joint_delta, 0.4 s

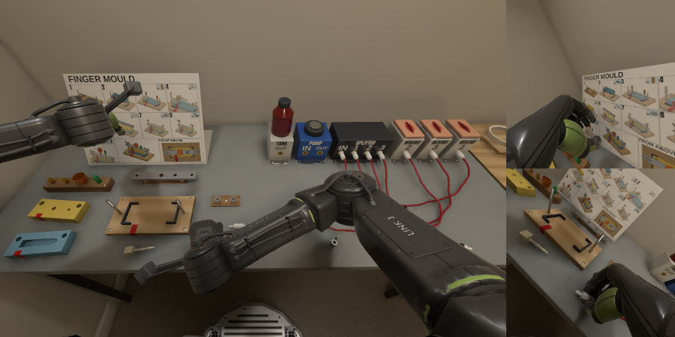R joints 63 -1 -103 114 24 -95 104, 289 133 20, -3 8 -100, 97 25 -1, 9, tips 15 36 124, 24 59 125, 4 60 125, -12 55 122, -28 56 110. L joints 101 65 -107 119 31 -86 116, 540 366 221, 46 8 -89, -56 -75 -35, 25, tips 15 -27 125, 21 -66 125, 4 -67 125, -12 -67 122, -28 -69 109. Torso joints 460. Base. Head 0 50. Camera 100 3 574, 64 0 -77, 0 -100 0

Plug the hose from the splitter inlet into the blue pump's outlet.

R548535596566578440472491t504533484i496481492m500489495r500498500l500499500 L500500500500500500501501t500500500i500499500m500500500r500500500l500500500 B500500500
